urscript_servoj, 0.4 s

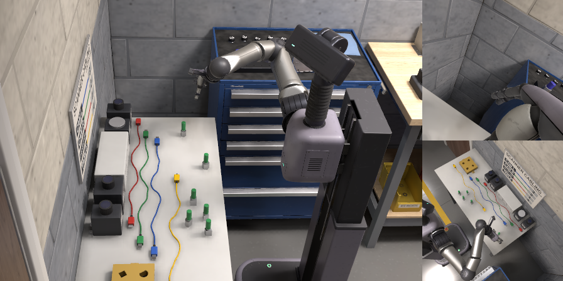R joints 160 75 40 129 72 109 -45, 415 -329 203, 35 0 -94, 0 -100 0, 81, tips 13 -11 103, 20 89 104, 5 90 105, -9 34 55. Torso joints 726. Base. Camera 457 1284 1311, -5 -77 -64, -100 3 5
servoj([2.7871, 1.3148, 0.7000, 2.2449, 1.2549, 1.9027, -0.7848])
rq_move(0)
set_thumb([0.013, -0.011, 0.103])
set_index([0.020, 0.089, 0.104])
set_middle([0.005, 0.090, 0.105])
set_ring([-0.009, 0.034, 0.055])
set_torso([0.726])
set_base([0.000, 0.000, 0.0000])

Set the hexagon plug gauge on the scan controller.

servoj([2.7897, 1.3193, 0.6994, 2.2462, 1.2528, 1.9045, -0.7873])
set_thumb([0.013, -0.010, 0.103])
set_base([0.021, 0.003, 0.0392])
